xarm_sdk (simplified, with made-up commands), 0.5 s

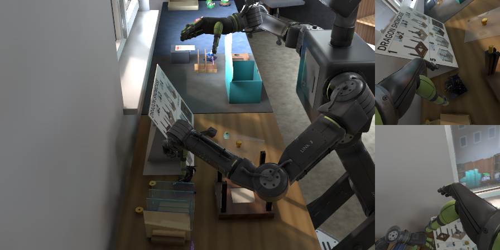R 455 -93 1277, 50 72 -47, 86 -36 35, 96, tips 15 -12 123, 21 106 124, 4 106 125, -13 107 122, -28 104 102. L 527 90 918, 0 -1 -100, -23 97 -1, 93, tips 15 9 124, 23 -97 127, 6 -102 126, -10 -40 66, -21 -39 60. Camera 480 1144 1754, 1 -84 -54, -100 0 -2
right.set_servo_cartesian([455.1, -93.4, 1277.3, 143.3, -53.8, 98.1])
right.set_gripper_position(850)
right.move_thumb(14.9, -12.0, 123.1)
right.move_index(21.1, 105.6, 124.2)
right.move_middle(3.9, 106.3, 125.3)
right.move_ring(-12.5, 106.7, 121.6)
right.move_little(-28.1, 104.3, 102.2)
left.set_servo_cartesian([526.9, 89.6, 917.7, -179.6, 0.1, -167.0])
left.set_gripper_position(825)
left.move_thumb(15.1, 8.5, 123.9)
left.move_index(22.9, -97.4, 126.8)
left.move_middle(6.2, -101.9, 125.6)
left.move_ring(-9.9, -39.9, 66.4)
left.move_little(-21.4, -38.9, 59.7)

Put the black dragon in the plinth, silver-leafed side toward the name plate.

right.set_servo_cartesian([455.0, -92.7, 1277.3, 143.2, -53.7, 98.2])
left.set_servo_cartesian([526.5, 96.9, 846.1, -179.2, 0.3, -164.1])
left.set_gripper_position(830)
left.move_thumb(15.2, 8.8, 123.9)
left.move_index(23.2, -102.0, 125.2)
left.move_middle(6.9, -102.0, 125.6)
left.move_ring(-10.0, -40.0, 66.0)
left.move_little(-21.0, -39.2, 59.8)
